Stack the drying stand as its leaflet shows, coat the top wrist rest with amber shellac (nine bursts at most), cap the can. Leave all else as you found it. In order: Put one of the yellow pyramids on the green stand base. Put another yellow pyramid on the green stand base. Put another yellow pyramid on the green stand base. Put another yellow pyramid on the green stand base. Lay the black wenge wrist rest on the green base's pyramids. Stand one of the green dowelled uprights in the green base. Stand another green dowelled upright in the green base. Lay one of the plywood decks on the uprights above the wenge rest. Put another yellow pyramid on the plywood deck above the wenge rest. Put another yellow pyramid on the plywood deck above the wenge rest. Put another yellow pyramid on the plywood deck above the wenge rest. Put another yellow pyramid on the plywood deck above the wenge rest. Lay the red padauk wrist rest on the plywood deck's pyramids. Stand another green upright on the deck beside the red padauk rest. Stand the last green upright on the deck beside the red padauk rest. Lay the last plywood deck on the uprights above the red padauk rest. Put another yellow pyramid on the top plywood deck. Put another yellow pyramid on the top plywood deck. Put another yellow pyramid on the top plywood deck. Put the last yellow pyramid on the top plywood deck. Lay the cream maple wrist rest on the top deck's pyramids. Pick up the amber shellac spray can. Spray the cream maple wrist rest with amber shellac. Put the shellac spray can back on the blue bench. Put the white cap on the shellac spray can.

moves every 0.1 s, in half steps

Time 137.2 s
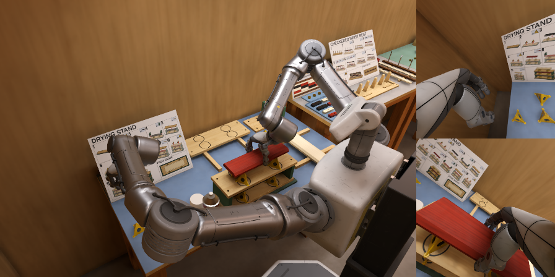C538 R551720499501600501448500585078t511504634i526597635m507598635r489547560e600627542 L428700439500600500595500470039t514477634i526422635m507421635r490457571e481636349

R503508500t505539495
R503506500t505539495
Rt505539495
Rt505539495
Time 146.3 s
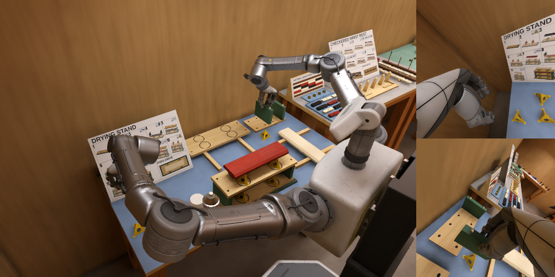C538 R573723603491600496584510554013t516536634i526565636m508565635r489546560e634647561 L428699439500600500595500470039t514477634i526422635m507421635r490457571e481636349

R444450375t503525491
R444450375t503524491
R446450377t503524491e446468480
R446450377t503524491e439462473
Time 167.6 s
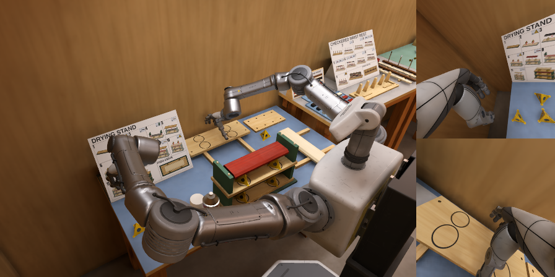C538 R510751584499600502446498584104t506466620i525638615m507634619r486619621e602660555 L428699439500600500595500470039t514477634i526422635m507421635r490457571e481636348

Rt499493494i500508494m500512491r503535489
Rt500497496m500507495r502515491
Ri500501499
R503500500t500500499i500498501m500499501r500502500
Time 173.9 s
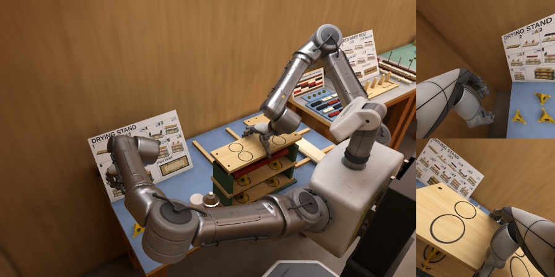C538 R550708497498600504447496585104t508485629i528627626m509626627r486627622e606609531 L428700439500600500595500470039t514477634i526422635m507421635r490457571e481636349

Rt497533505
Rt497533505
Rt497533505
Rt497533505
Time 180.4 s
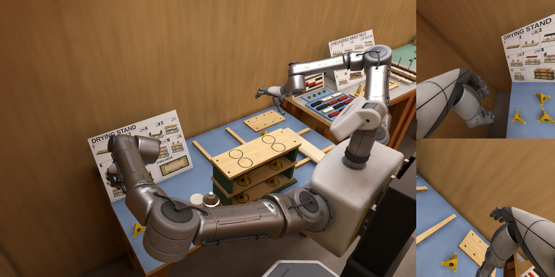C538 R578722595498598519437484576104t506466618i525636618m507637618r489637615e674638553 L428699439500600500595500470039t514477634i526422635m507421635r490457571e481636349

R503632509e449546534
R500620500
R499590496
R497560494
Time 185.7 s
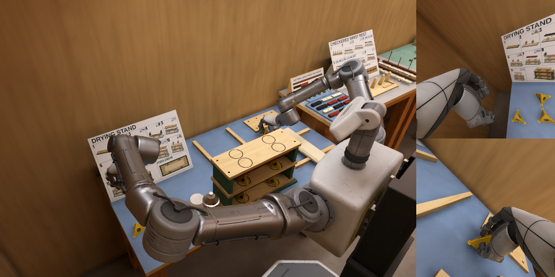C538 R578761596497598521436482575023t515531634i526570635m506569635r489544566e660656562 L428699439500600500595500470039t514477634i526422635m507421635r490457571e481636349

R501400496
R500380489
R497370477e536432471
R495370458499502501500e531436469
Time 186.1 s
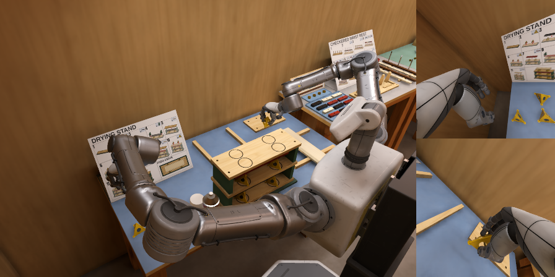C538 R578738594497598521437482575023t515531634i525570635m506569635r489545565e668643557 L428699439500600500595500470039t514477634i526422635m507421635r490457571e481636349

R492378438499504499500
R488392416499504499500
R484406398499504499500
R482426385499506499500
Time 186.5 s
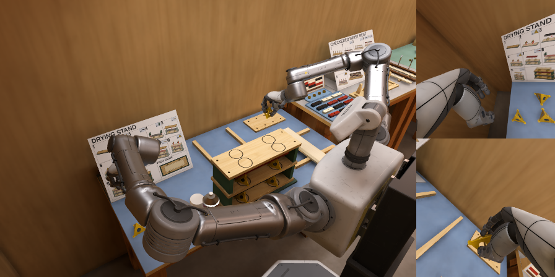C538 R575715578497598521439482577023t515531634i525570635m506569635r489545565e672634552 L428699439500600500595500470039t514477634i526422635m507421635r490457571e481636349

R481440375499506499500
R480450371499506499500e439450490
R478454367499506499500e421442488
R480458366499506499500e405440484
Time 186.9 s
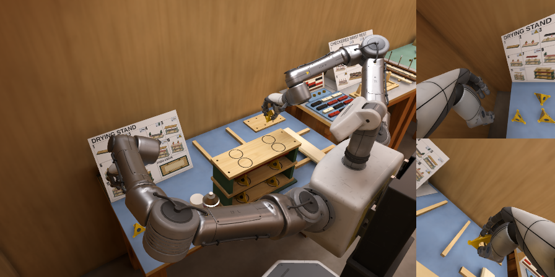C538 R571704553498598521442482580023t515531634i525570635m506569635r489545565e663624549 L428699439500600500595500470039t514477634i526422635m507421635r490457571e481636349

R480462366499506499500e394438478
R480472366499506499500e379438468
R481484373499506499500e370446460
R487508395499506499500
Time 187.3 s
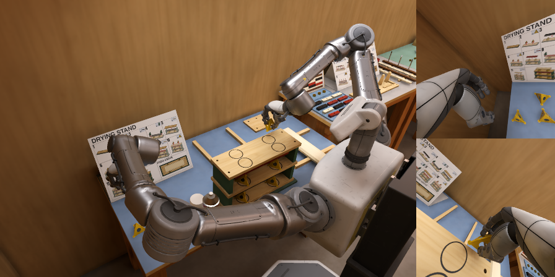C538 R567698526499598521446482582023t515531634i525570635m506569635r489545565e640612543 L428699439500600500595500470039t514477634i526422635m507421635r490457571e481636349

R491530425t500506499i500497500
R496536462
R501530487
R504516499
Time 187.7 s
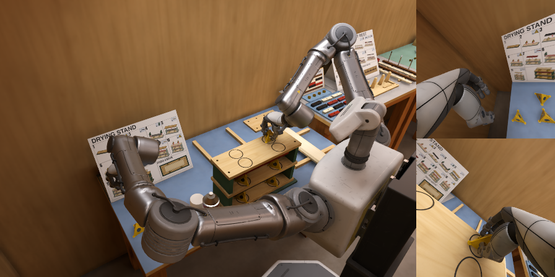C538 R565705516500598520447482583022t515531634i526570636m506569635r489545565e624611540 L428700439500600500595500470039t514477634i526422635m507421635r490457571e481636349

hold
hold
hold
Rt500504499i499498499 L508514509500506503500
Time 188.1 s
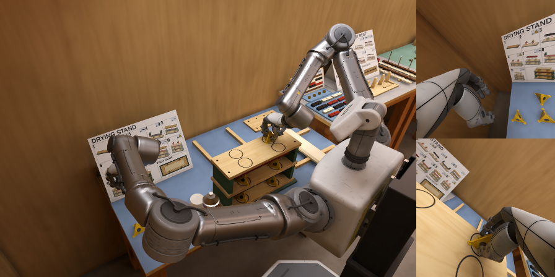C538 R565705516500598520447483583022t515531634i526570636m506569635r489545565e623611540 L428699439500600500595500470039t514477634i526422635m507421635r490457571e481636349

R503496500t500501500i500499500m500499500 L515534518500512506500
R503478500t500499500i500501500m500501500 L525560531500518508500
R504458501 L534580540500524508500
R507442504500504500500t500499500i500501500m500502500 L539596548500528511500
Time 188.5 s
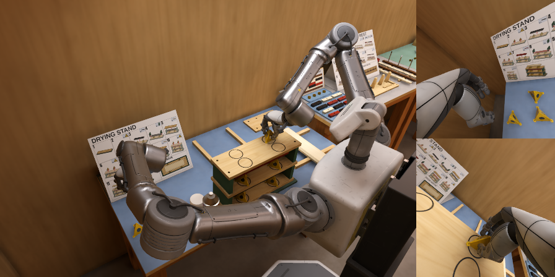C538 R565701516499598520447483583024t515530634i526571636m506570635r489545565e627610540 L432711445496600500591504459039t514477634i526422635m507421635r490457571e478637352

R518442513500508500500t500497500i500503500m500504500r500499502 L542604551501532513500
R545472540497524503500t499494500i500506500m500507500r500499504e568498506 L545608554503534514500e470518563
R576508568496540504500t499493500i500507500m500507500r500499505e576520523 L545608554501532513500
R597536584494550506500r500500504e580540533 L542600551501530513500
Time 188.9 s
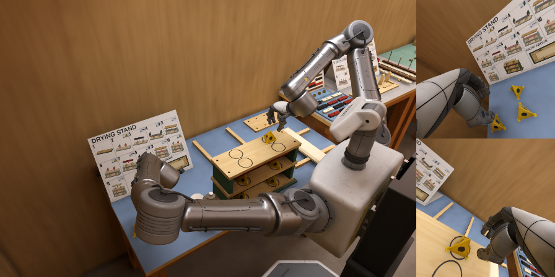C538 R573695523501598518461483591036t514525634i526577636m506576636r489544568e641609541 L440733455487599502579512439039t514477634i526422635m507421635r490457571e472641364

R603548590494552506500e583550536 L538590547501528513500
R603554587493554504500e586556533 L528568534501522510500
R603554587494554503500r500500501e589560527 L520546523503514506500
R603556587494554503500e592564519 L510522510503506503500
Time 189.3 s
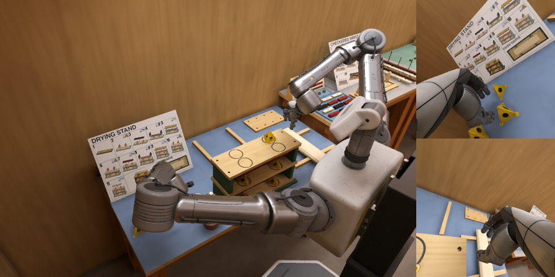C538 R594706541503599512497488599040t514523634i526579636m506578636r489544571e660621548 L445748463482598505567516428039t514477634i526422635m507421635r490457571e468648374

R604556588496554504500e596562509
R604556588496554504500
R604556588496554504500
R601556588496554504500
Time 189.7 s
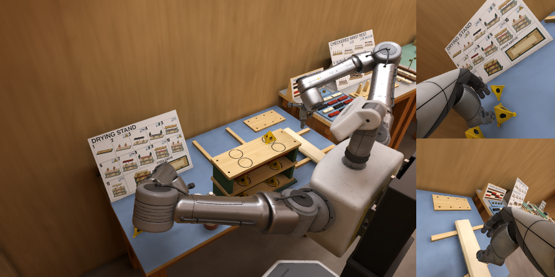C538 R614717559503600506535494594040t514522634i526579636m506578636r489544571e681634548 L446749464481598506567517428039t514477634i526422635m507421635r490457571e468649374

R601556588496554504500
R597554584496552501500
R590548577496546501500 L501498499
R570536560497536503500
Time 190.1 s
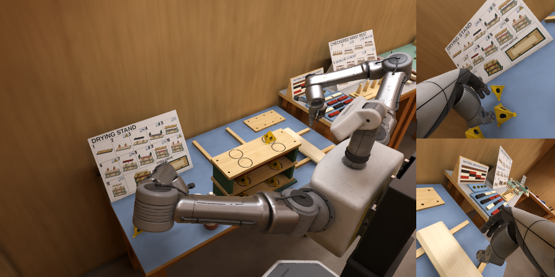C538 R634729576501600500566499575040t514522634i526579636m506578636r489544571e694642544 L446749464481598506567517428039t514477634i526422635m507421635r490457571e468649374

R549524539500524503500
R525512517503512500500
hold
R501498501
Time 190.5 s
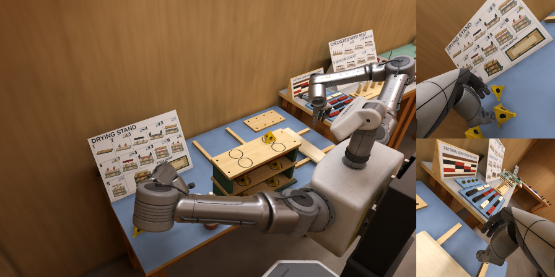C538 R640732581500600500574500568040t514522634i526579636m506578636r489544571e696644543 L446749464481598506567517428039t514477634i526422635m507421635r490457571e468649374

R500498500500500500500
R501498499
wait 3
L500500497
hold
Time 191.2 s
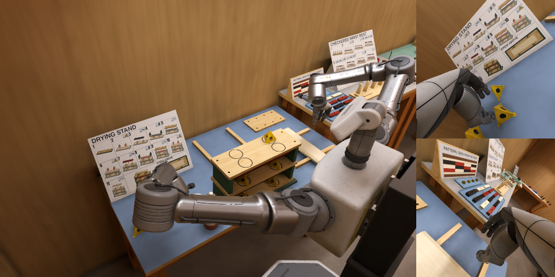C538 R640732582500600500574500568040t514522634i526579636m506578636r489544571e696644543 L446749464481598506567517428039t514477634i526422635m507421635r490457571e468649374

L500498497
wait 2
L500514497
L500532497
L501552499
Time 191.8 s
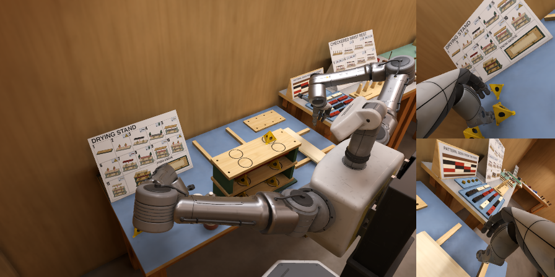C538 R640732582500600500574500568040t514522634i526579636m506578636r489544571e696644543 L446752463481598506567517428039t514477634i526422635m507421635r490457571e467651375

L501562499
L501556499
L501540499
L501520499
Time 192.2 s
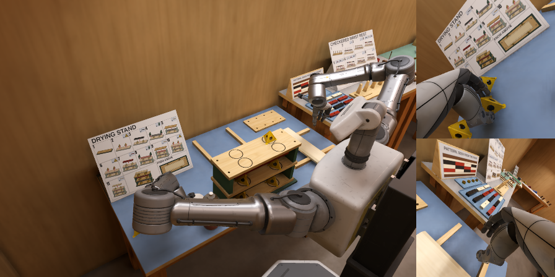C538 R640732582500600500574500568040t514522634i526579636m506578636r489544571e696644543 L446764464481598506567517427039t514477634i526422635m507421635r490457571e465658378

hold
hold
hold
L500498497t500499500i500502500m500502500
Lt501495500i500505500m500505500
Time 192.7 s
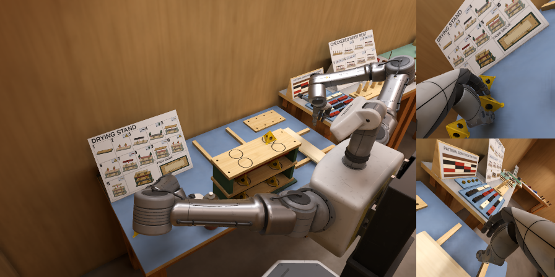C538 R640732582500600500574500568040t514522634i526579636m506578636r489544571e696644543 L446764463481598506567517428037t514476634i526423635m507423635r490457571e465659379

Lt501492500i500509500m500508500
Lt502490500i500505500m500505500
Lt500497500i500505500m500505500
Lt500502500i500502500m500502500
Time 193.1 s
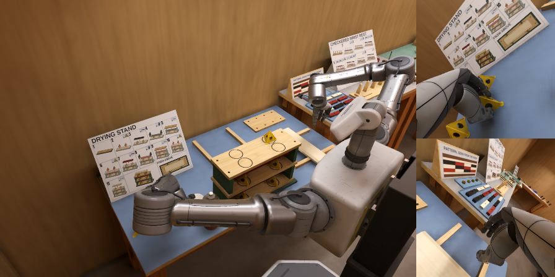C538 R640732582500600500574500568040t514522634i526579636m506578636r489544571e696644543 L446764463481598506567517428024t515469634i526430636m507429636r490457571e465659379

Lt500498499i499503499m500502499r500500499
Lt500496499r500500497
Lt500494499i499502499m500501499
Lt500495499r500500497
Lt500496499r500500497
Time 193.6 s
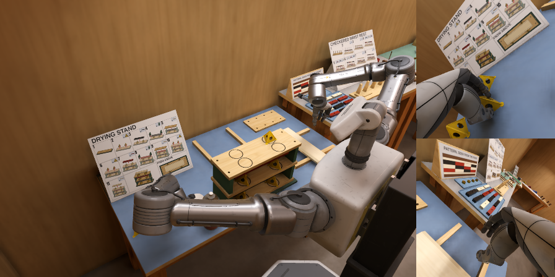C538 R640732582500600500574500568040t514522634i526579636m506578636r489544571e696644543 L446764463481598506567517428022t515469634i525430635m507430635r490457568e465659379

Lt500496499m500502500e499510499
Lt500496500r500499498e499518490
Lt500496500e499522484
L500484497
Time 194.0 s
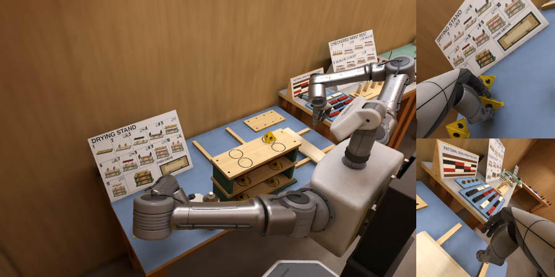C538 R640732582500600500574500568040t514522634i526579636m506578636r489544571e696644543 L446764463481598506567517428022t515469634i525430635m507430635r490456565e465661376

L501464499500502500500
L501430501t500495499i500504500
L501402499
L501376499
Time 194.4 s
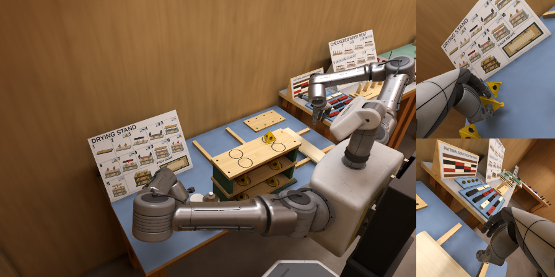C538 R640732582500600500574500568040t514522634i526579636m506578636r489544571e696644543 L446752463481598506566518427022t515469634i526431636m507430635r490456565e467654371

L501362499t500494498m500503499
L504356499499498499500
L510356501
L527360507500494500500t500495499i499504499
